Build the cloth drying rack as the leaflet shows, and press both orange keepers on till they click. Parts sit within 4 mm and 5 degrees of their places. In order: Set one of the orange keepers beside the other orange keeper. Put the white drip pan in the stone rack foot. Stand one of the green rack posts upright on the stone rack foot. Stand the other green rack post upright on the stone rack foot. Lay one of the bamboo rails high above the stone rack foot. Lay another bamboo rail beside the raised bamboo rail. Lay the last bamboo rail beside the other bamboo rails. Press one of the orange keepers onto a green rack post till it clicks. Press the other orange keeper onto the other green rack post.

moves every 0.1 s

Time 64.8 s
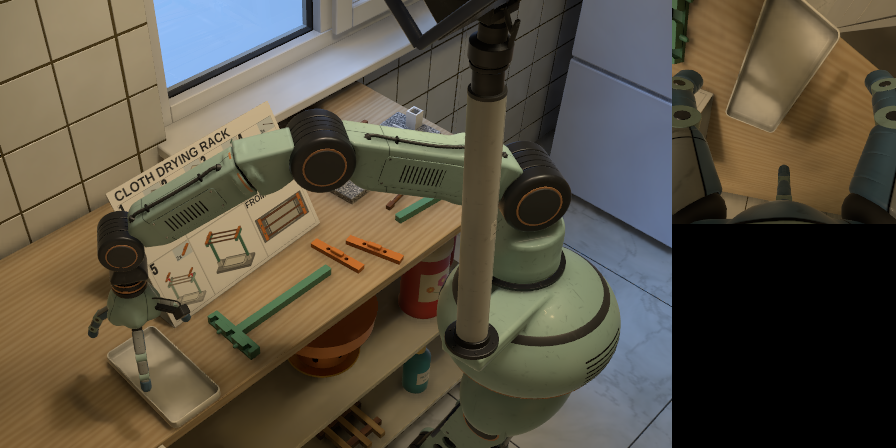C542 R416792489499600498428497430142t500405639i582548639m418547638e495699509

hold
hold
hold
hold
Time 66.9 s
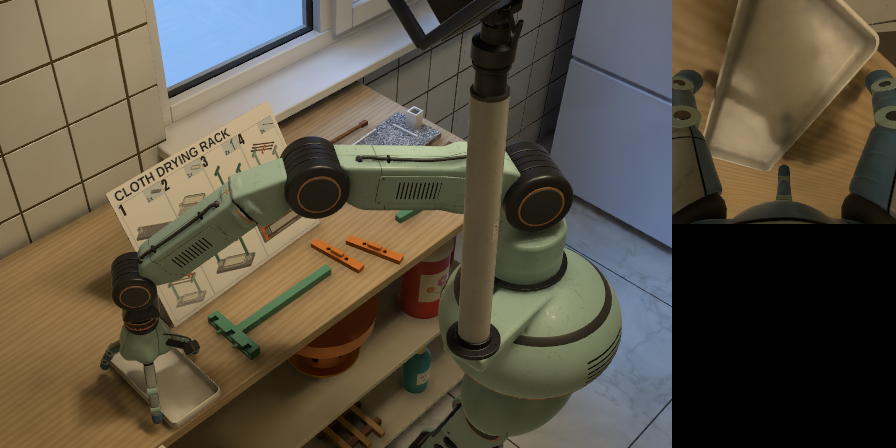C542 R417813488499600498428497430142t500405639i582548639m418547639e492711508

hold
Rt500512507i489493507m510494507
Rt500509502i488493503m511494504
Rt500495497i490494501m511494502
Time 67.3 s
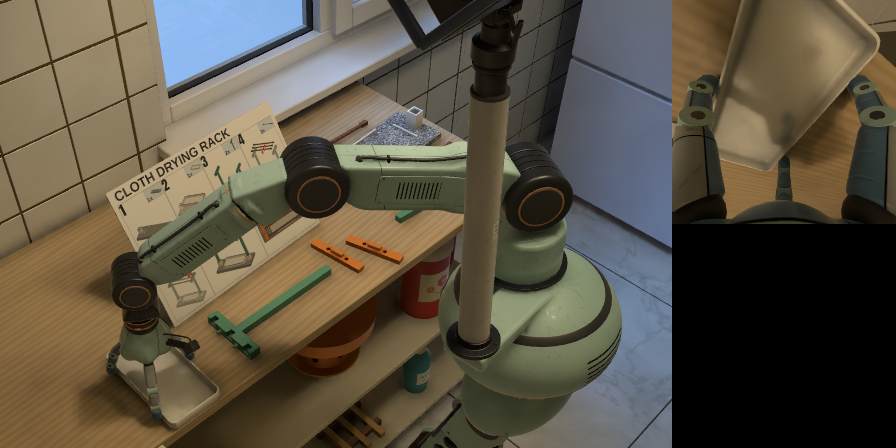C542 R417813488499600498428497430142t500418646i569541646m430541646e492711508

Ri495497500m506496501
Ri502500500m505496500
R500500500t500504502i496497502m503497502
Rt500513505i486492503m512493503
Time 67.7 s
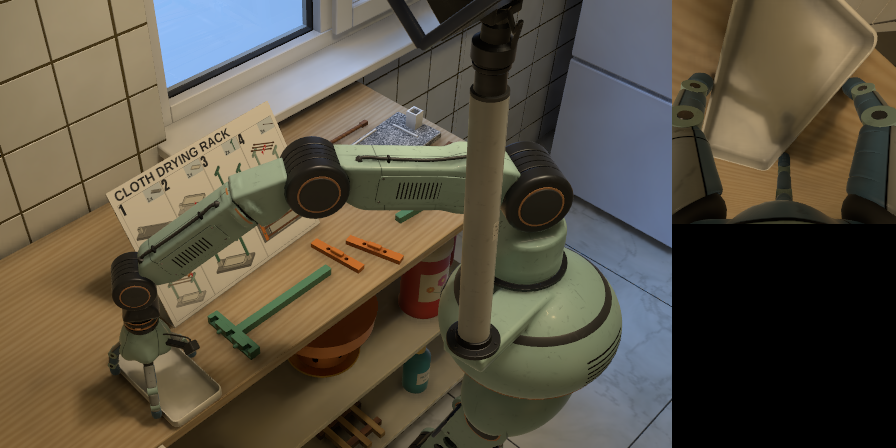C542 R417813488499600498428497430141t500413644i565538647m436537647e492711508

Rt500519507i478487503m519489503
Rt500518506m519488502
Rt500519506i488488501m513488501
Rt500517506i492488501m507488501
Ri493487501m506487501
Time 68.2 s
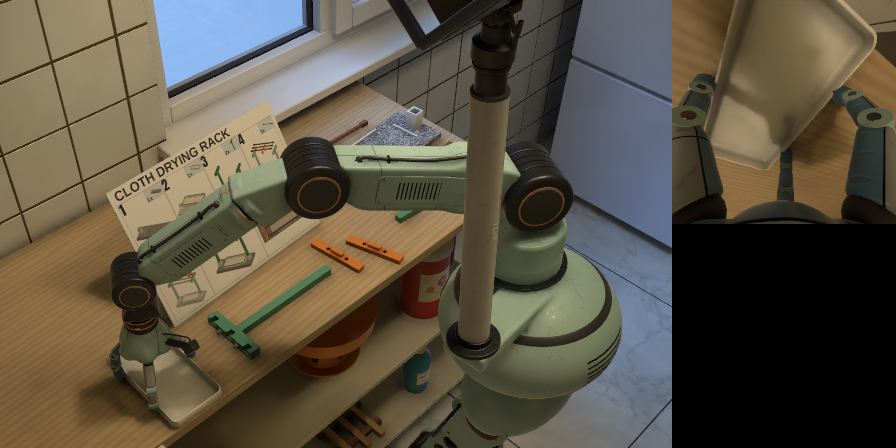C542 R417813488499600498428498430128t500414645i555535648m445535648e492711508

Ri494487501m505487501
R500500500i488489501m511490501
R500498500499500501500
R502491501
R505481504500501500500
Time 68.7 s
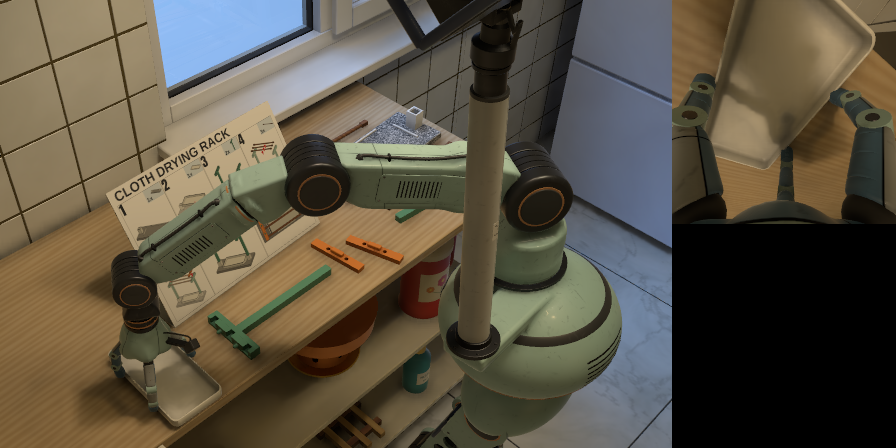C542 R417812488498600498428497430124t500414645i551535648m449535648e493708508

R512473508500503500500i494489501m505490501
R520469514500504500500
R528467522500506500500i496489501m505489501
R535470531500509500500m504488501
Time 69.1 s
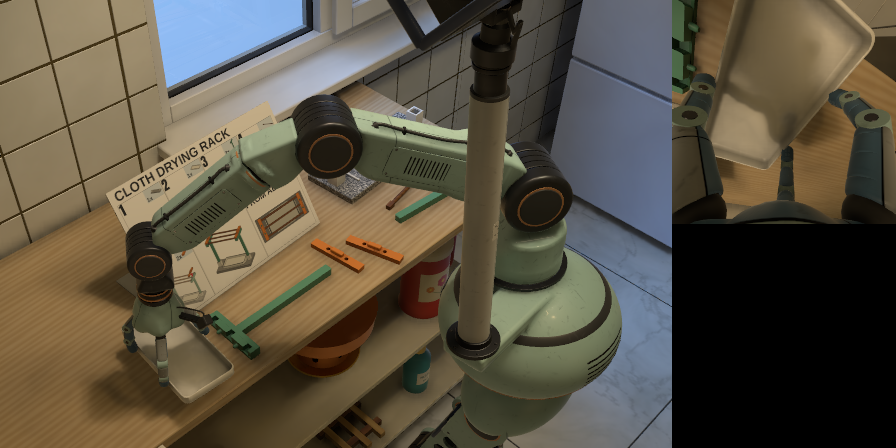C542 R425799494497600498424496435123t500414645i550535649m449535649e498690512

R538474539500511499500i498489501m502489501
R538480544500512499500t500517505i498489500
R537485546500512499500i499489500
R536487548501512499500i498488500m502488500
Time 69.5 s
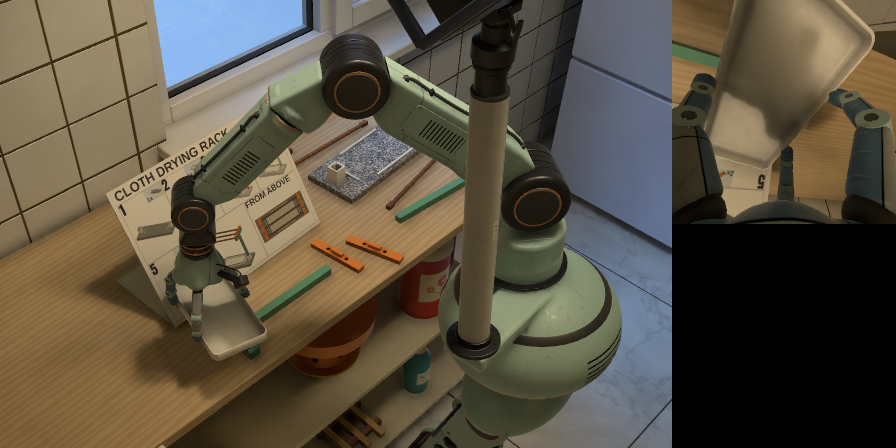C542 R442790513496600498414495449123t500414645i550535649m449535649e509671523

R534488548501512499500t500516505i500490500m500489500
R534490549500512499500t500513505i505492500m495492500
R532491548500512499500t500511504i508495499m492495499
R530492546501511500500t500510504i509496499m492497499
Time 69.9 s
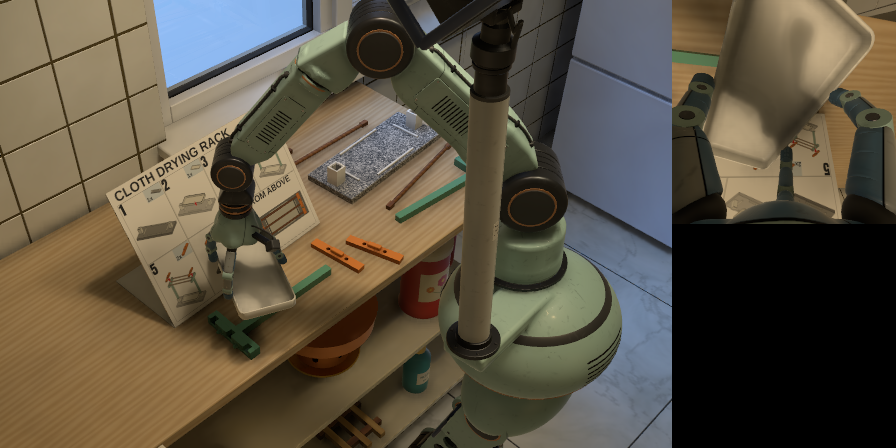C542 R456785534496600498406495466125t500413644i551534648m448535648e519661534

R530493546501511500500t500509504i509498499m491498499
R531494548500512499500t500508503i504498500m496499500
R530495549500512499500t500509503i496496501m503496501
R530496550501512500500t500512505i489492502m510492502
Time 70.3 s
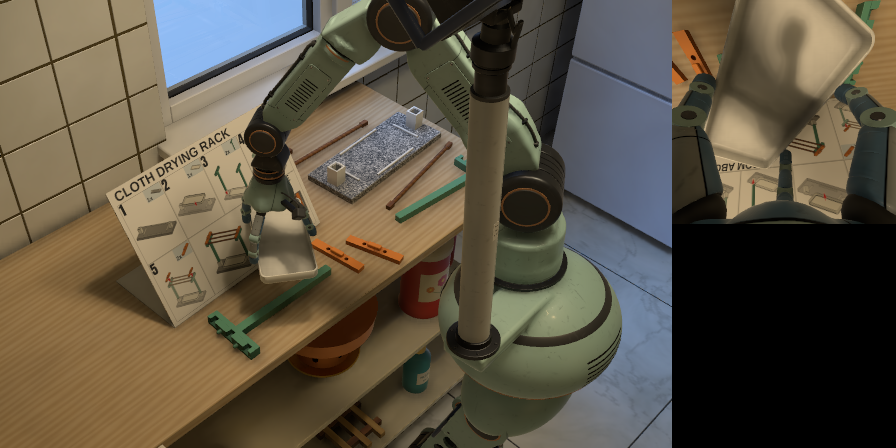C542 R470783555495600499402495483132t500414645i558537647m442537648e528655543

R530496550501512500500t500516506i484489502m516488502
R530496549501512500500t500516505i484489501
R529497550500512500500t500519505i489490500m513487501
R528499550500512499500t500501497i517508497m485507497
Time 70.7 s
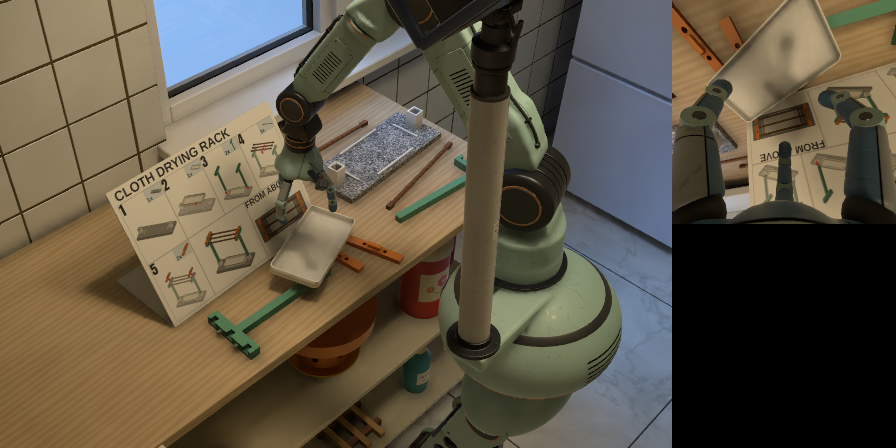C542 R483781577494600499400494501098t500430650i542526649m456526649e536653552

R529500552501513499500m481510497
R523500541501510500500
R511500520i508504499
Rt500499500
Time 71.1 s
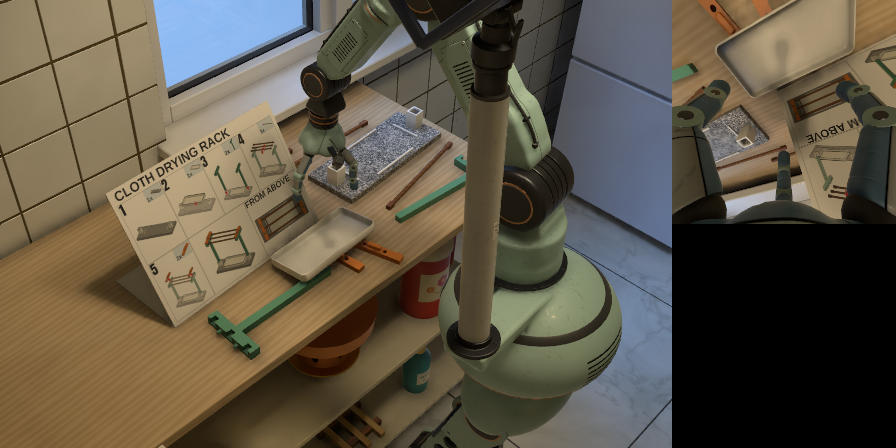C542 R492781594494600500401494515127t500427647i561536647m438536647e540653559

Rt500499500
R500500500500500500500
Rt500499500i502501500m498501500
R500501500500501500500t500490498i512507497m488507497
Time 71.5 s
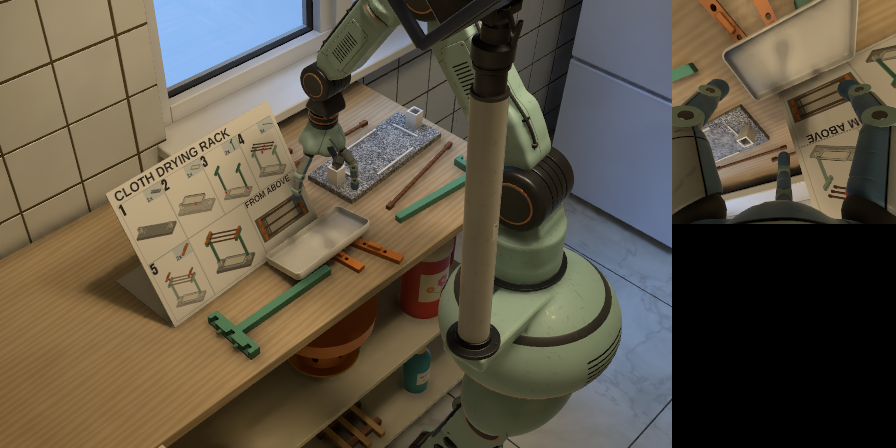C542 R492781594494600500401494515129t500426647i563536647m437536647e540653559

R499502499500502499500t500485495i515509495m485509495
R498504498499505498500t500487496
R497506496498509497500t500491497
R496510494497513496500
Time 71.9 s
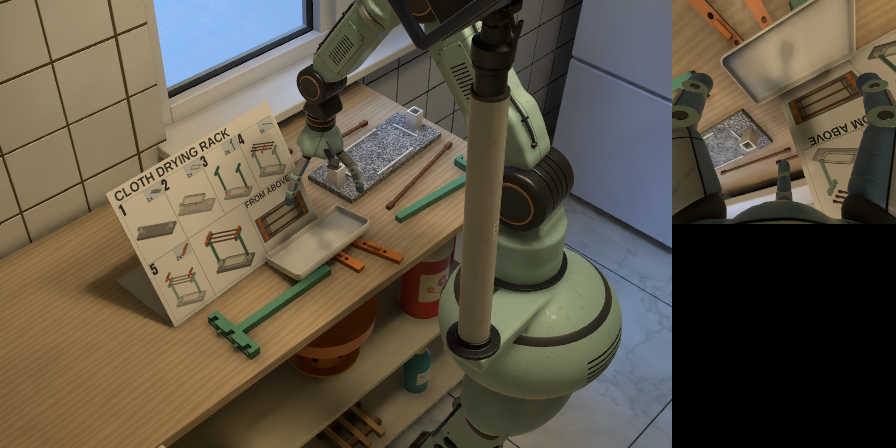C542 R491783593497600499403497523142t500411642i577545642m423545642e538654560

R495512494497516495500
R495514493497518494500
R494515492497520493500t500501500
R494515492497520493500
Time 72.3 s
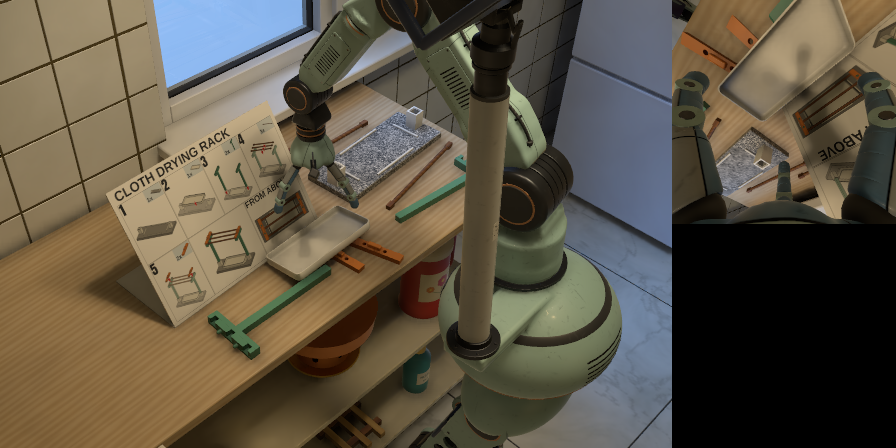C542 R489789589505600494413507548142t500409642i578545642m422545642e532660562

R494514493498518493500
R496512494499515494500
R497510495499512495500
R498506497499508497500
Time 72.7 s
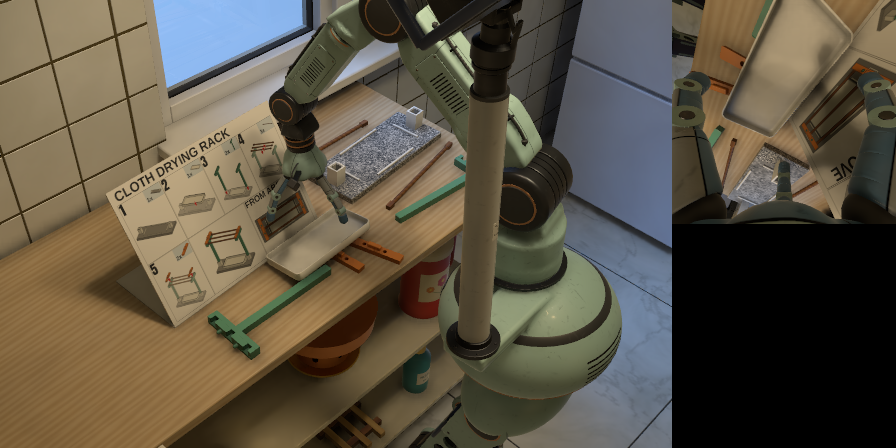C542 R488794587512599490426516566142t500410642i578545642m422545642e526665564

R499503498500504499500
R499501499
R500500500500500500500
hold
hold
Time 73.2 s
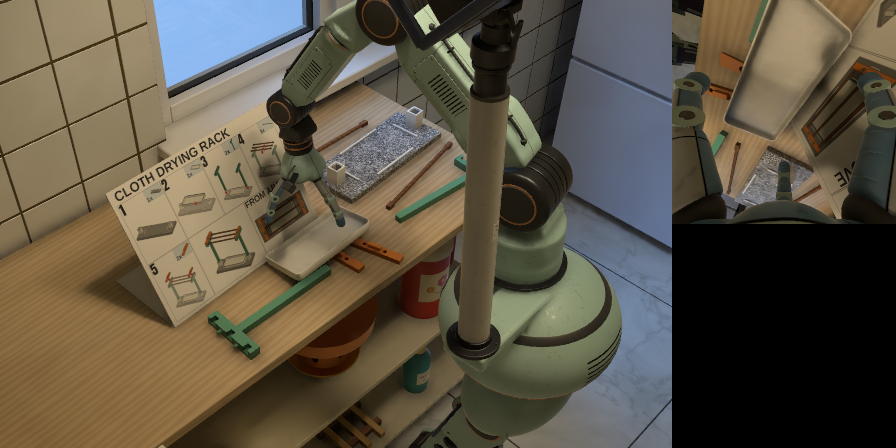C542 R487795586514598489430517570142t500410642i578545642m422545642e525666564

R501504500
R502509501501500500500
R504516501
R505521501502501500500
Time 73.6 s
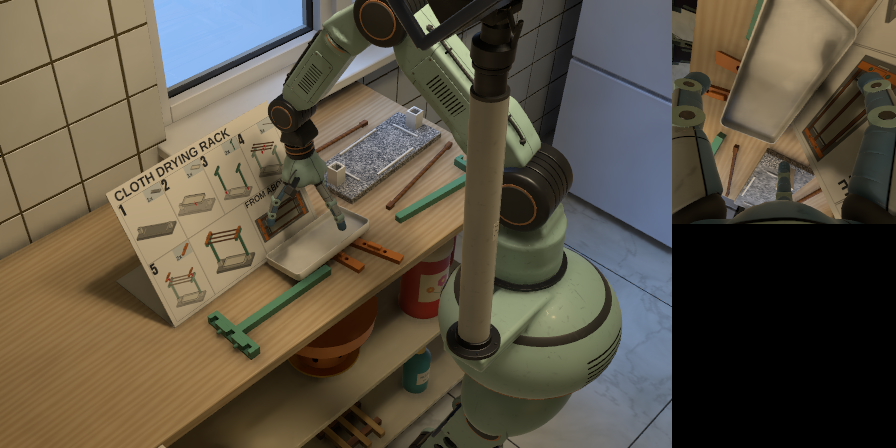C542 R488799586514599490430517570142t500410642i578545642m422545642e524668565

R505522501
R504519500
R503515499
R502511499
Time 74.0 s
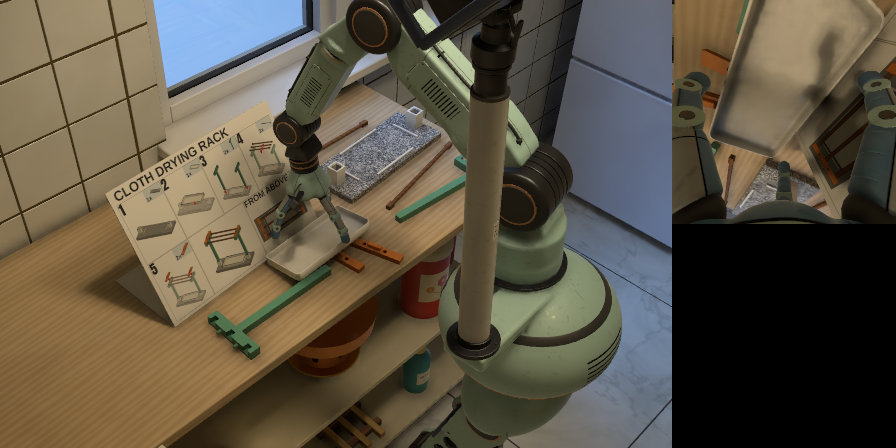C542 R490807586514599491431516571142t500410642i578544642m422545642e521673567

R501508499
R500507500
R500505500
R500503500i499502500
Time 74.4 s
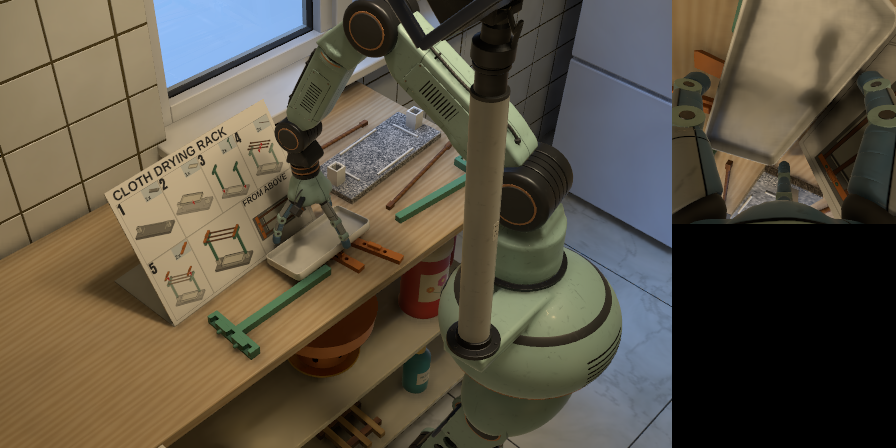C542 R490810586513599491431516570142t500410642i578544642m422545642e520674568

hold
Ri499503499
Rt500506504i494499504m503498503
Rt500512505i489495505m509495505
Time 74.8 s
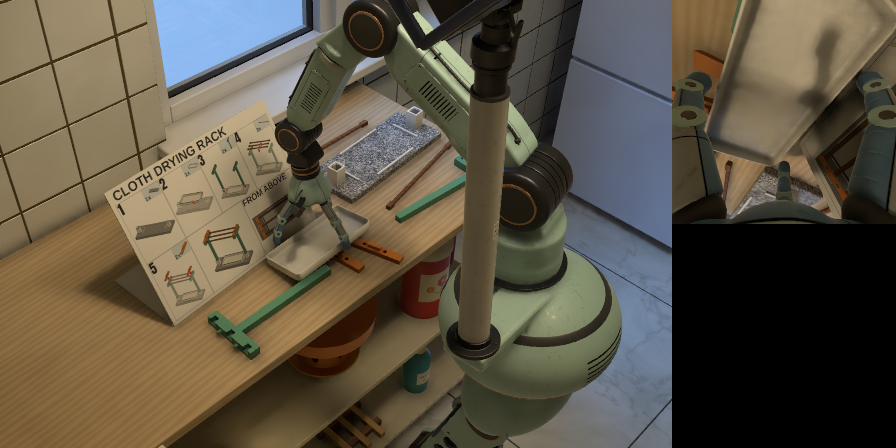C542 R490810586513599491431516570142t500413644i577544643m423545643e520674568

Rt500512504m509494505
Rt500509502i489494502m510494503
Rt500494498i499499501m510494502
Rt500493498m512492501
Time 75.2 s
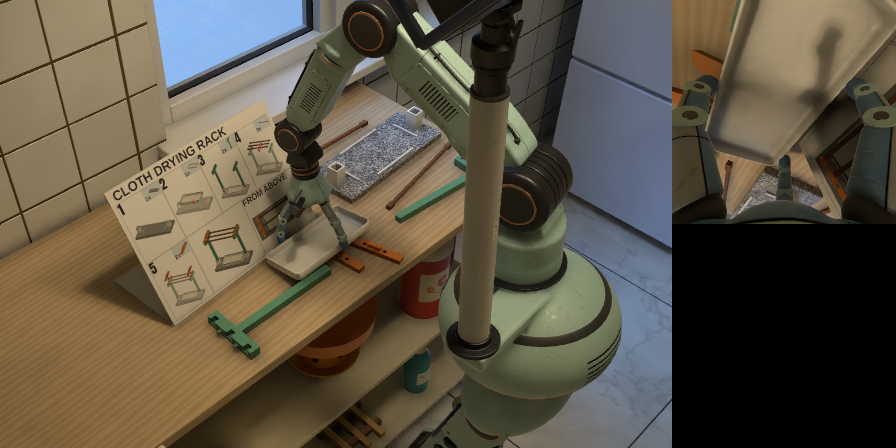C542 R490810586514599491431516571142t500416645i569541646m434540646e520674568

R501500500t500497499i497497501m501498501
Rt500507502i488492503m506495503
Rt500517505i477486503m515491503
Rt500521507i473484503m524486503
